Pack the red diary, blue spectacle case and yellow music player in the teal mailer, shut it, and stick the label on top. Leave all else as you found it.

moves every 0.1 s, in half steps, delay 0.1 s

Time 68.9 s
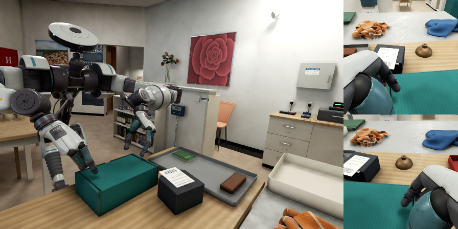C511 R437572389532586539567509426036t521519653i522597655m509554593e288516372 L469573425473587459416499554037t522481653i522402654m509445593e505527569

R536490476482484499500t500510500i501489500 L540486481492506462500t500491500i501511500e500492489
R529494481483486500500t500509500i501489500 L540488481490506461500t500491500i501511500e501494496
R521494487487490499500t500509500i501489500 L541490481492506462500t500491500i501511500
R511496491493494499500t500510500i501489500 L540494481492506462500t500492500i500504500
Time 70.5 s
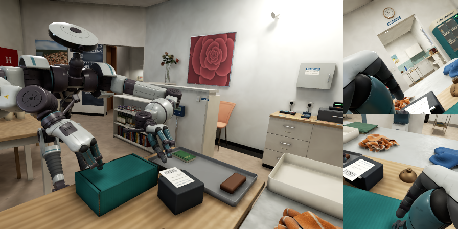C511 R444571385528591532575500433000t522543654i524572655m509554593e294515371 L500573412541571443459571558011t521464653i523419655m508445593e504534566

hold
hold
hold
L501512499
L503526497
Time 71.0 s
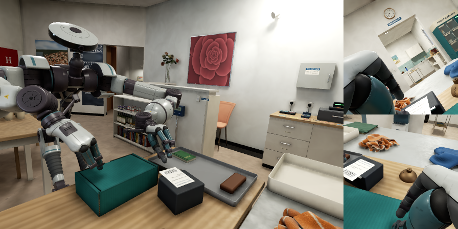C511 R444571385528591532575500434000t522543654i524572655m509554593e294515371 L500573412541571443459571557011t521464653i523419655m508445593e504535566

L504538496
L506540494e497518494
L507536493e497514492
L505528491e497512489
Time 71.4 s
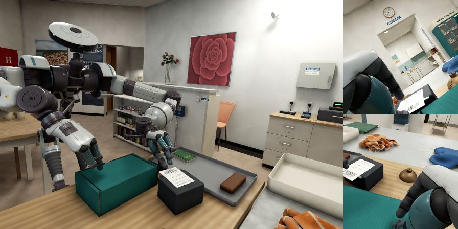C511 R444571385528591532575500434000t522543654i524572655m509554593e294515371 L501581411541571443459571557011t521464653i523419655m508445593e503538565

L507518487
L509512484
L514504483
L512502484
